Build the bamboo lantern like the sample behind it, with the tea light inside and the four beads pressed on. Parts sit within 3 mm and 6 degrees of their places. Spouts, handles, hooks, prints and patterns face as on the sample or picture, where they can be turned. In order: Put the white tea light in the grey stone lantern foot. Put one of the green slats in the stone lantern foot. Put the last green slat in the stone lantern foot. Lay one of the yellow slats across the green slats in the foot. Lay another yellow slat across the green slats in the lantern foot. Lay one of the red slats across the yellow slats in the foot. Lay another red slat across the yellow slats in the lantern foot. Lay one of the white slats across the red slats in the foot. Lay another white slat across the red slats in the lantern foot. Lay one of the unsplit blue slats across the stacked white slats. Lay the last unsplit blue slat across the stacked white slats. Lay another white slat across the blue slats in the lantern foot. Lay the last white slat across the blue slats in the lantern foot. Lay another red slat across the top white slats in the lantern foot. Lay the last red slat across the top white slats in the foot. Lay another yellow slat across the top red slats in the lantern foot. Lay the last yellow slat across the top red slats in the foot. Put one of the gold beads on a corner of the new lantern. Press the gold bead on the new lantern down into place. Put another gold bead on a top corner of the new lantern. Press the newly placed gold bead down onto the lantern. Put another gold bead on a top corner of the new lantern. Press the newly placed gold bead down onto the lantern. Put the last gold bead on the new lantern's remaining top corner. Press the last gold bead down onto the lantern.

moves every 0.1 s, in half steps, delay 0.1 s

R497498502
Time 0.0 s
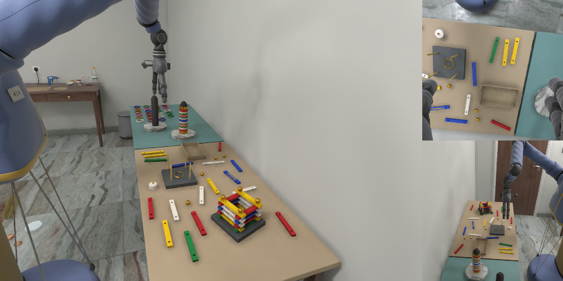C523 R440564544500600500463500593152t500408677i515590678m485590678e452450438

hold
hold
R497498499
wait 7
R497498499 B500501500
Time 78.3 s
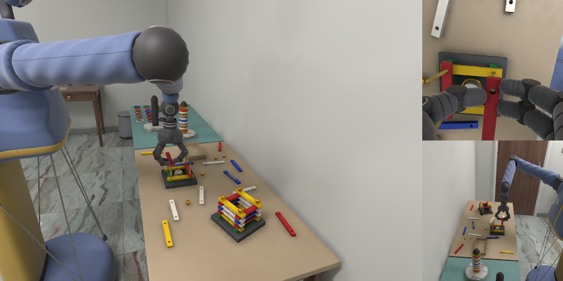C523 R461630487500600500406500466013t500481658i515518660m485517659e471506387

R498516501
R498524501
R498538501e504520507
R497548502
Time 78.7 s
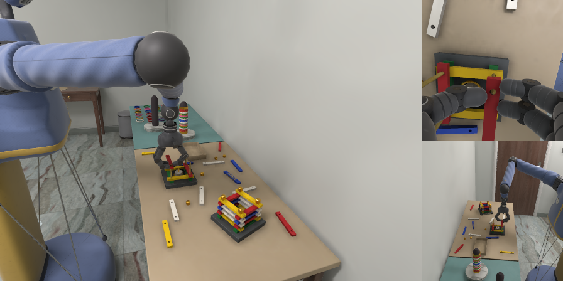C523 R461635487500600500406500466013t500481658i515518660m485517660e472509387

R497548502
R497544499
R498534501
R497520502
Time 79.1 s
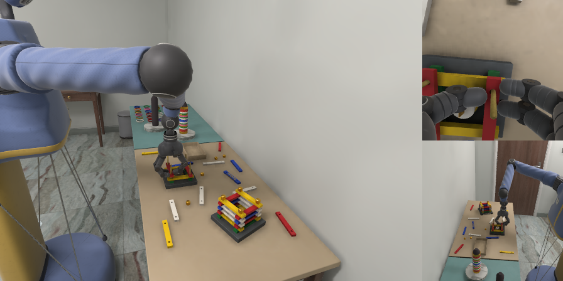C523 R461646487500600500406500465013t500481658i515518660m485517660e473515390

R497508502
hold
hold
Rt500504498m500497499
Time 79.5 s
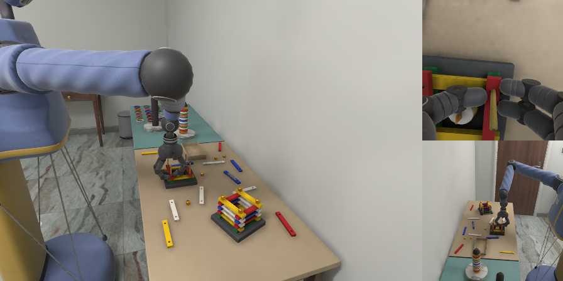C523 R461648487500600500406500466013t500481658i515518660m485517660e474517390

Rt500501500i500499500m500499500
Rt500499500i500501500m500501500
Rt500498500i500502500m500502500
Rt500497500i500503500m500503500
Rt500497500i500503500m500503500
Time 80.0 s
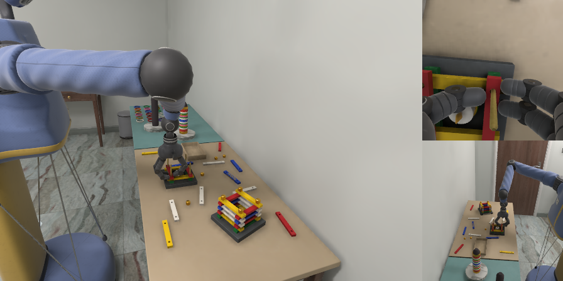C523 R461648487500600501406500466016t500480658i515519660m485519660e474517390

hold
Rt500498500
R497494499
R497478499
R498456501
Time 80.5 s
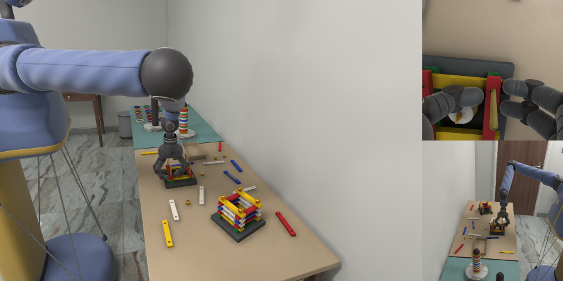C523 R461648487500600500406500465022t500477658i515522660m485521660e474517390

R498424501m500501500e490454488
R502406499e485442481
R528416484498506501500
R557446467498514501500
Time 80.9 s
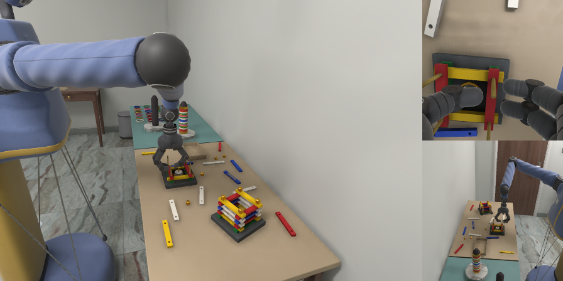C523 R462634487500600501406501466022t500476658i515522660m485522660e472508387

R579486456500520500500
R584520453500522500500
R582546454499520498500e489526469
R577558457499518498500
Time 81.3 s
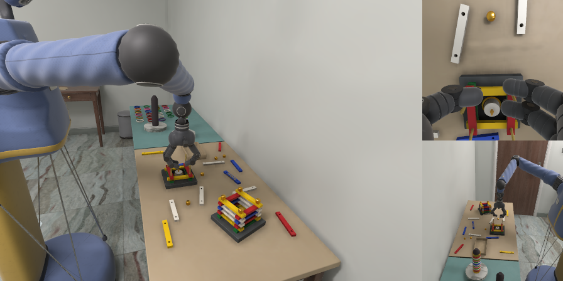C523 R477629478499600501402500478023t500476658i515522660m485522660e467507377

R574560459499520498500
R567558461499518498500
R551546469499514498500
R535528480501510497500
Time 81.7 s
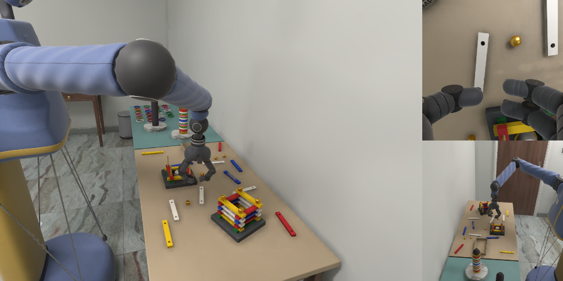C523 R493642469499600500400499492023t500476658i515522660m485522660e466514373

R516512492
R503502498
hold
hold
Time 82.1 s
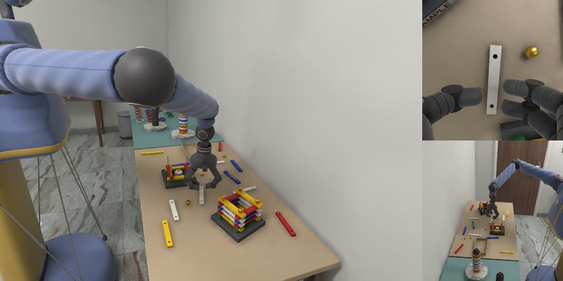C523 R498647466500600501400500496023t500476658i515522660m485522660e466516372

R497514502
R495530503500498500500e507514514
R494542502
R495540503
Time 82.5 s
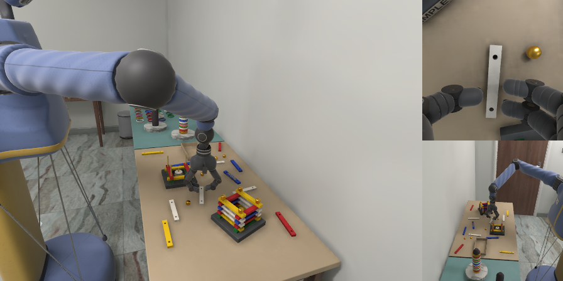C523 R498650466500600500400500496023t500476658i515522660m485522660e467517373

R496532501
R498518501
R497506499
hold
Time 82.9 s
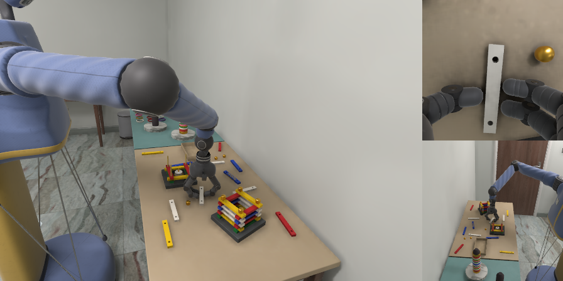C523 R498658466500600500400500495023t500476658i515522660m485522660e468521375

hold
Rt500504500i500496500m500496500
R498500501t500505500m500495500
Ri500496500
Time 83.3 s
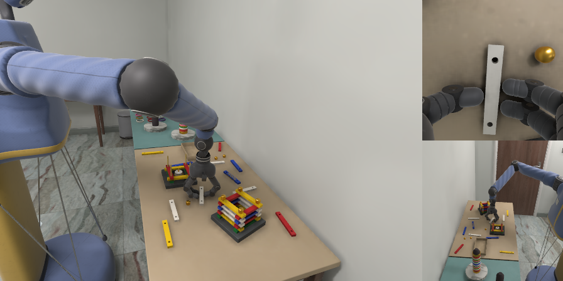C523 R498658466500600500400500495019t500478658i515520660m485520660e467521375

Rt500503501i500496501m500495501
Rt500499500i500500501m500499500
Rt500501499i500499499m500499499
Rt500503497i500498498m500498498
Ri500497498m500497498
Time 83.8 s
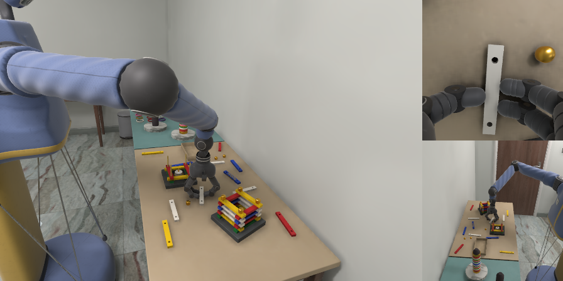C523 R498658466500600501400500495015t500480658i515518660m485518660e467521375

Rt500505498i500496499m500496499
Rt500504499
hold
Rm500496499
Rt500505498i500496499
hold
R498498501
R498488501
R495476503499502498500
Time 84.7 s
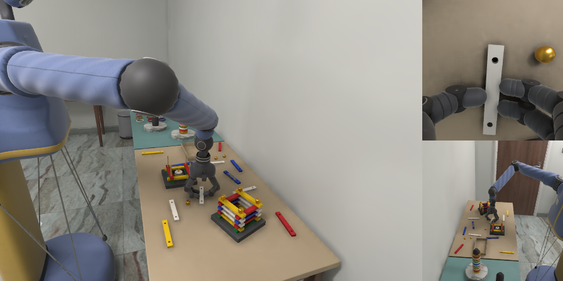C523 R498658466500600500400500495013t500481658i515517659m485517660e467521375

R488454510499512498500
R479434519500522500500e498472501
R473420527500534500500
R466414536500544500500
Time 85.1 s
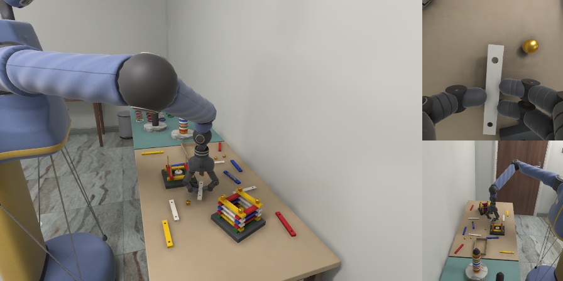C523 R496650468500600500400500504013t500481658i515517660m485517660e467517374

R462416537498548501500
R461418540498550501500
R457436545499556503500e508470523
R452456548499560503500e512454540
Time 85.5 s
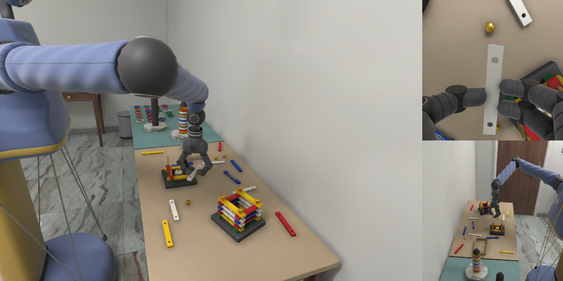C523 R487630477501600500410501543013t500481658i515517660m485517660e468509377

R451476549500562500500e514466543
R451488549500564500500e516488542
R451496549501564502500e516504540
R454500547501560502500e516510540
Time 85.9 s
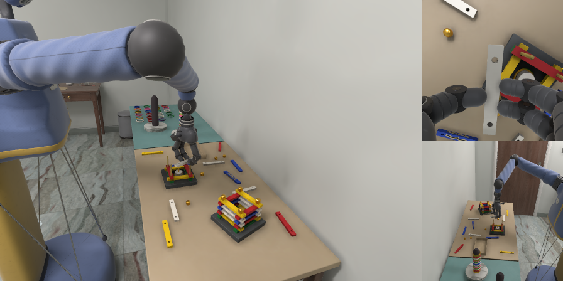C523 R479626486501600500434501575013t500481658i515517660m485517660e470504385

R462506537501548502500
R473510525501532502500
R484506513500516500500
R493500504
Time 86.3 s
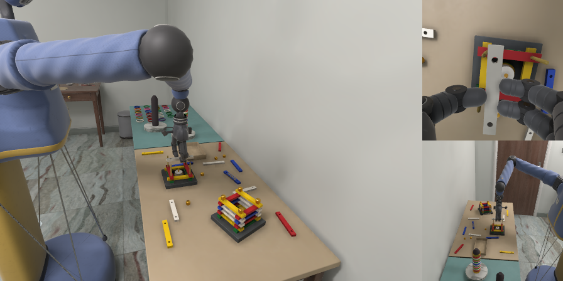C523 R471628494500600500465500594013t500481658i515517660m485517660e473506393

hold
R497498499501500502500
hold
hold
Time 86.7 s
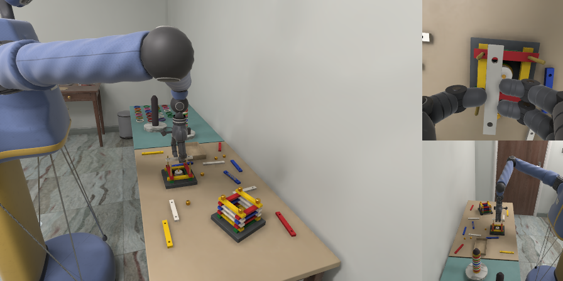C523 R470628494500600500467500594013t500481658i515517660m485517660e474506393

R504500488
R511502473
R510502475
R505502485
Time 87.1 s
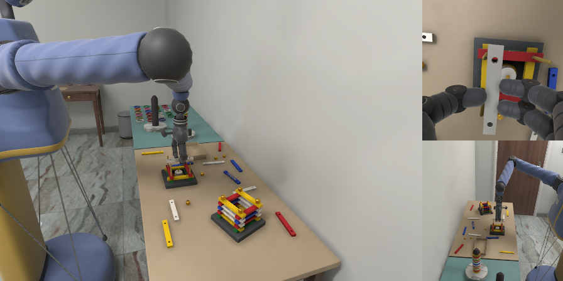C523 R472629491500600500467500594013t500481658i515517660m485517660e473507390

R501504494
R500506500
R498506501499500498500
R497510502
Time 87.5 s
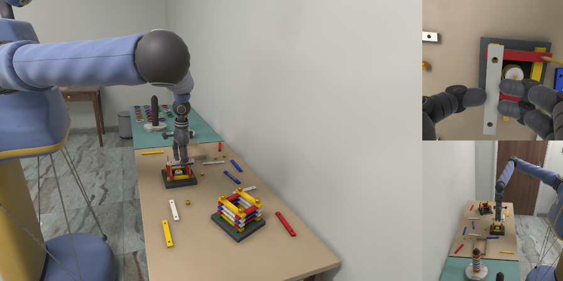C523 R473630489500600500467500594013t500481658i515517660m485517660e472508388

R496520501e502510503
R498532501e503518505
R498546501e505528504
R497554499e506536501
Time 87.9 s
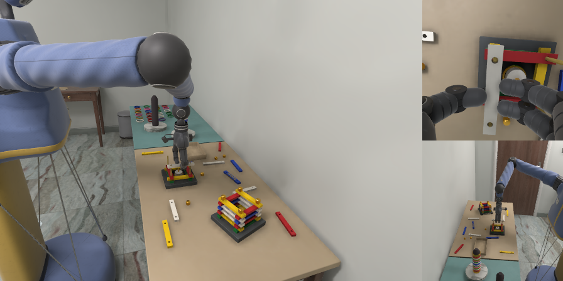C523 R473635489500600500467500594013t500481658i515517660m485517660e473510389

R498544501e504530502
R497528502
R496512501
hold
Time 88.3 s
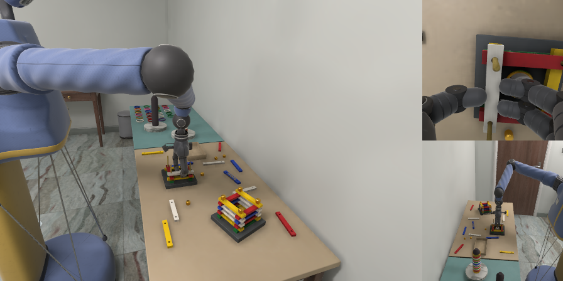C523 R473645489500600500467500594013t500481658i515517660m485517660e474515391

hold
hold
Rt500502499i500498499m500498499
Rt500501500i500499500m500499500
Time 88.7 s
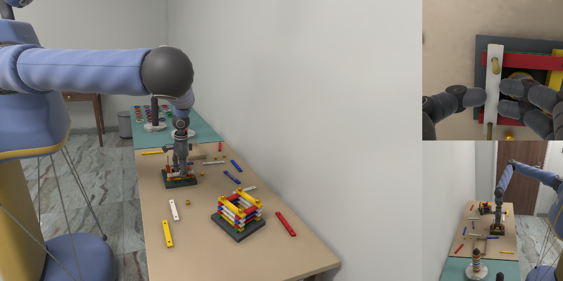C523 R473645489500600500467500594013t500481658i515517660m485517660e474516391

Rt500498500i500502500m500502500
Rt500497500i500503500m500503500
Rt500497500i500504500m500504500
R498498501
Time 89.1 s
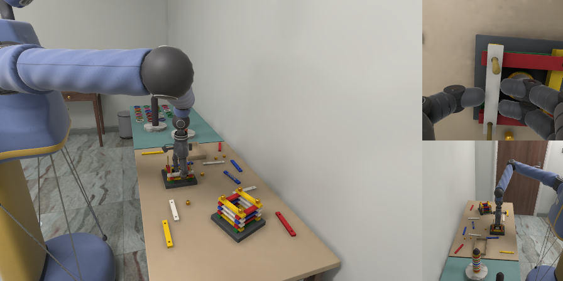C523 R473645489500600500467500594018t500478658i515519660m485519660e474516391

hold
Rt500499500m500501500
R498484501m500501500
R498462501
R502434499
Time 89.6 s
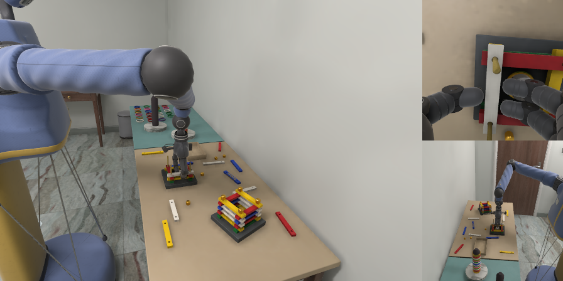C523 R473645489500600500467500594022t500477658i515522660m485522660e474515391

R509404499e487448484
R538410496500498500500
R582450487498494501500
R614492481498492501500
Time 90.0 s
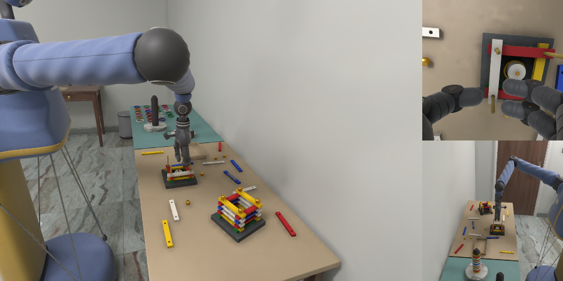C523 R477628489501600500467500594022t500477658i515522660m485522660e471506387

R623516479500494500500e502510503
R618530480499494498500e507514510
R616538479499492498500e510520520
R615544482501492497500e513524527
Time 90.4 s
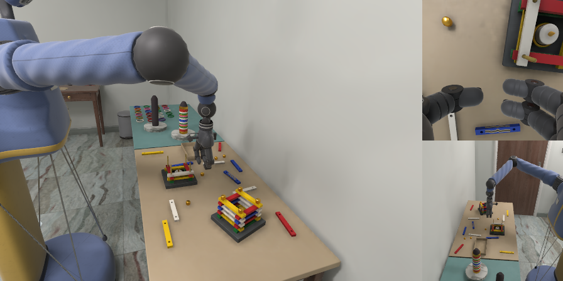C523 R502630484499600500462500592022t500477658i515522660m485522660e472507387

R614544481501494497500
R614546481499494496500
R614544481499492496500
R597538484e517528548
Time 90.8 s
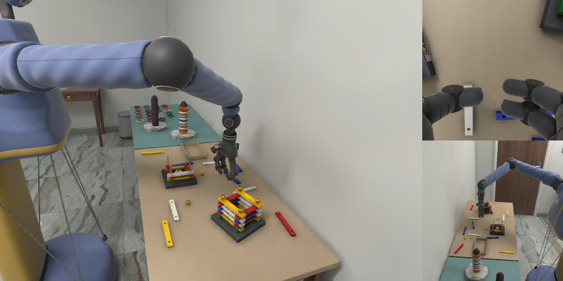C523 R527640479499600500457499590022t500477658i515522660m485522660e475512394

R572528486499496496500e514520543
R541516493499496496500
R515504497
hold
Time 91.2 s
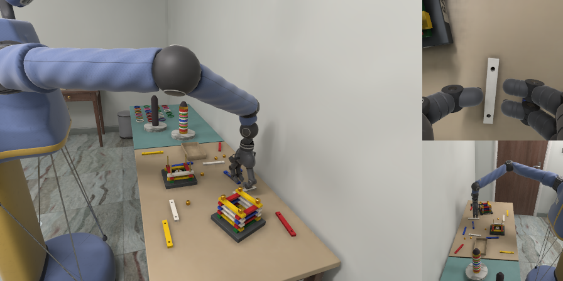C523 R544646476499600500454500589022t500477658i515522660m485522660e477515401

hold
hold
R497514502500502500500
R495532503500504500500
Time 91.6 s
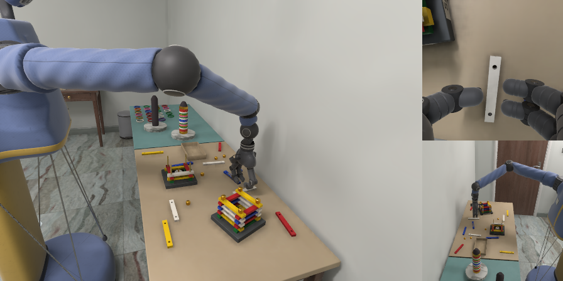C523 R544647476500600500453500588022t500477658i515522660m485522660e477515401

R495542503
R497542502
R498532501
R497518499
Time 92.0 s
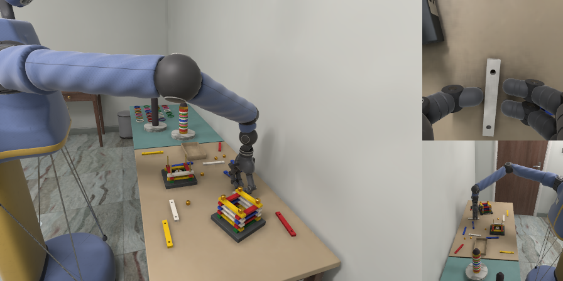C523 R544655477500600500455500589022t500477658i515522660m485522660e478521403

R496504501
hold
R498500501
hold
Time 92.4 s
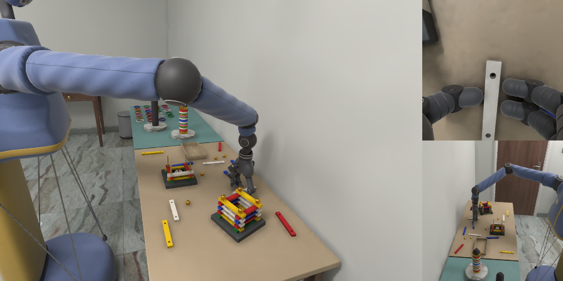C523 R544658477500600500455500589022t500477658i515521660m485522660e478522403

Rt500504501i500497501m500496501
Rt500505501i500496501
R497498499i500496500m500495500
Rt500504500i500495500m500495500
Rt500499500i500499500m500499500
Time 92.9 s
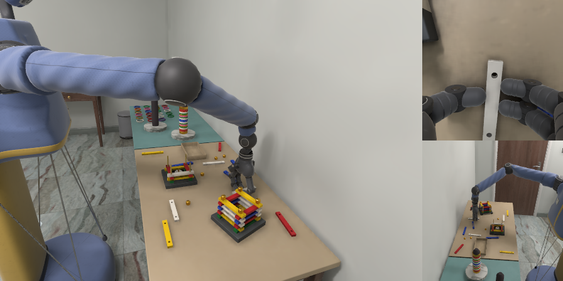C523 R544658477500600500455500589015t500480659i515519660m485518660e478522403

Rt500501499i500498499m500498499
Rt500503497i500497498m500497498
Rt500505497i500496498
hold
Ri500496499m500496499
hold
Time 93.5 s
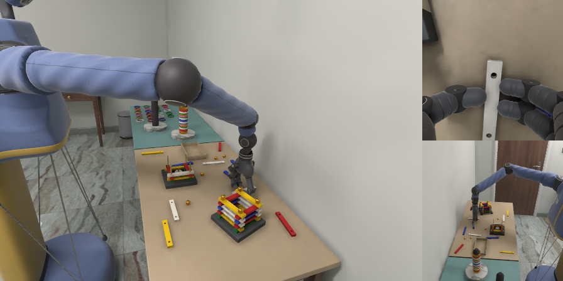C523 R544658477500600500455500589013t500481658i515517659m485517660e478523403

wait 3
R498496501
R496488501
R491476504
R472456511500502500500e498478497
R446442523
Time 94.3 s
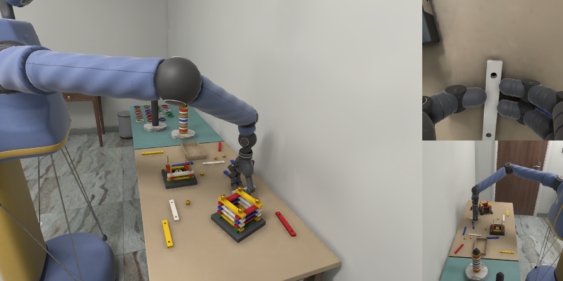C523 R543656477500600500455500589013t500481658i515517660m485517660e478521402

R419436536500504500500
R400436544
R392436547498504501500
R390436548499506503500e496470498
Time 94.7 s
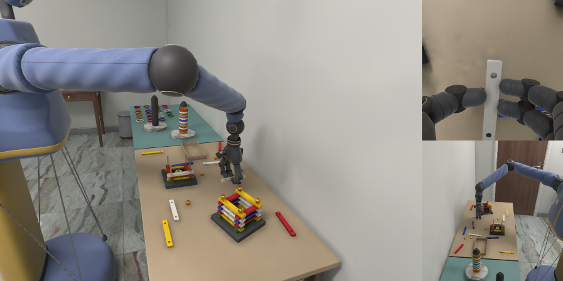C523 R528644484501600500457500590013t500481658i515517660m485517660e476514397

R392438547499506503500e498472504
R390438548499504503500e498472504
R387450550499504503500e502480513
R382464551499506503500e505488523
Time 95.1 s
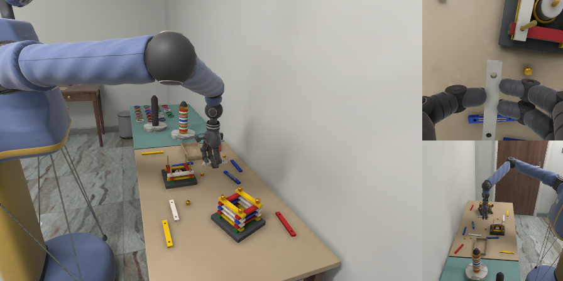C523 R505631494501600500460500592013t500481658i515517660m485517660e475507396

R379482553499506503500e507470543
R377492554499504503500e508466552
R377498554499504503500e511484553
R384502549501506502500e512502554
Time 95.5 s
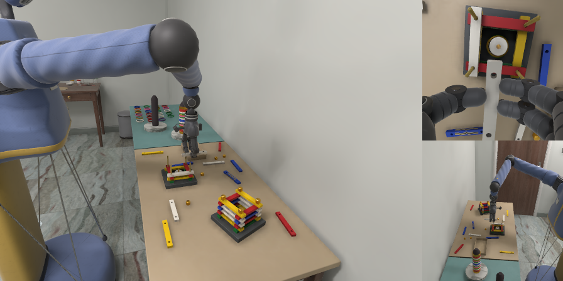C523 R480626505501600500464501593013t500481658i515517660m485517660e476501405

R409506540e511510546
R437510527499502503500e509512532
R468508514
R489502505
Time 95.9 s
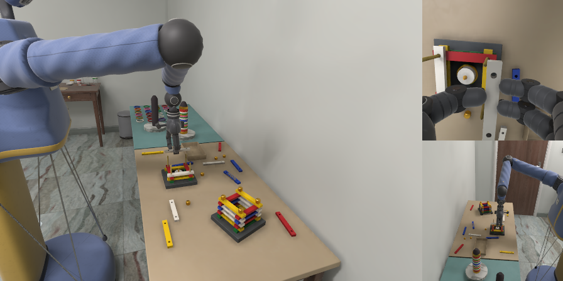C523 R460628513501600500467501594013t500481658i515517660m485517660e478501416

hold
hold
R502500489
R509502477
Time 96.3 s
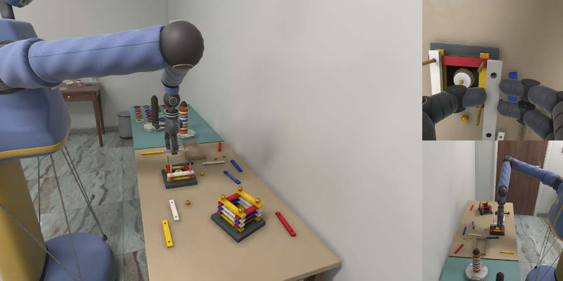C523 R459628514500600500467500594013t500481658i515517660m485517660e479501417

R509502477
R505502485
R499504496
R497506499
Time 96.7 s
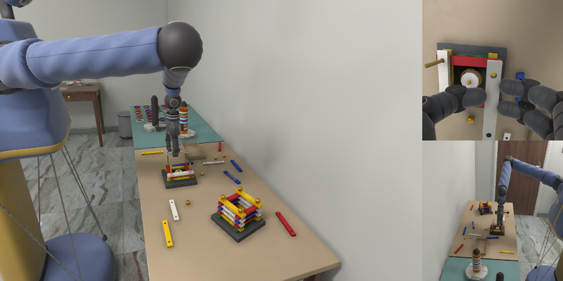C523 R461629509500600500467500594013t500481658i515517660m485517660e478502412

R497508502
R498510501
R497520499
R497534499e504522499
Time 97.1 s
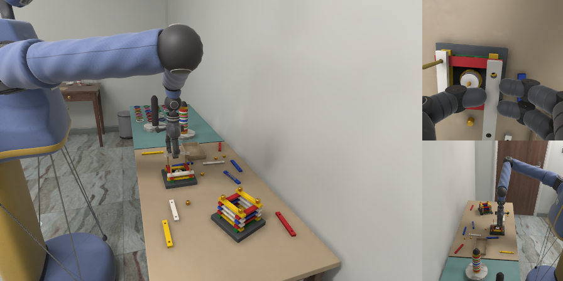C523 R461631509500600500467500594013t500481658i515517660m485517660e478504412

R498548501e506530506
R499552503e507538503
R497544502e505534504
R497528499e503522501
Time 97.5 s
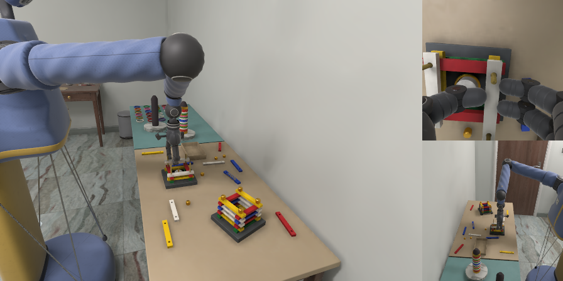C523 R461641509500600499467500594013t500481658i515517660m485517660e479510414

R498512501502500499500
R497502502t500504499i500496498m500495498
hold
hold
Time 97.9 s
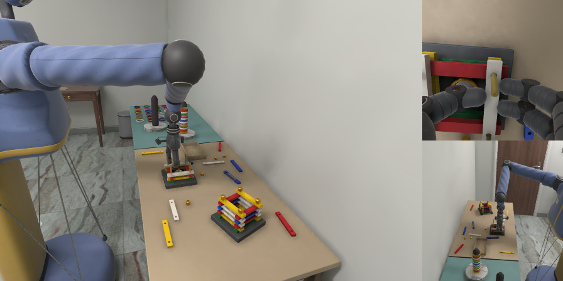C523 R461645509500600500467500594013t500481658i515517660m485517660e480513414

Rt500503499i500497499m500497499
Rt500501500i500499500m500499500
Rt500499500i500501500m500501500
Rt500498500i500502500m500502500
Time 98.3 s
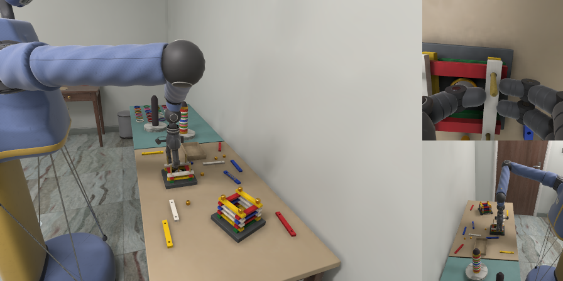C523 R461645509500600500467500594014t500480659i515517660m485516660e480513414

Rt500497500i500504500m500504500
Rt500497500
Rm500503500
Rm500502500
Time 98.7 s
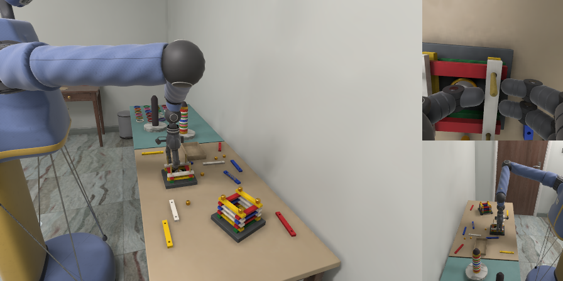C523 R461645509500600500467500594020t500477659i515520660m485520660e480513414

R497494499
R498474501
R498446501500502500500
R499416503500506500500e490450488
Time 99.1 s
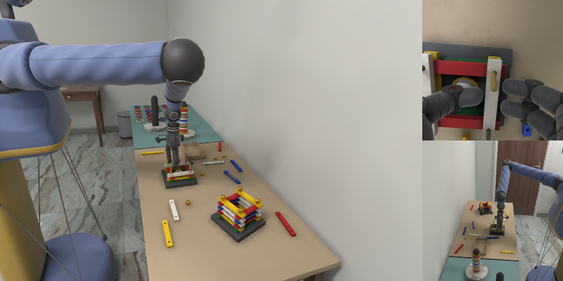C523 R461642509500600500467500594022t500476659i515521660m485522660e480512414

R500402507498516501500i500501500e489442490
R505430518498540501500e495468503
R508472526498562501500e503498515
R510496534500572500500e505510523
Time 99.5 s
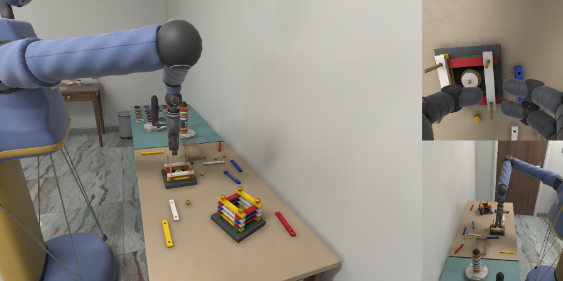C523 R462626512500600500488500599023t500476659i515522660m485522660e478501412

R512498533500574500500e505512523
R509498532500574500500e503492529
R508500531500574500500e501482535
R508510531500574500500e504500531
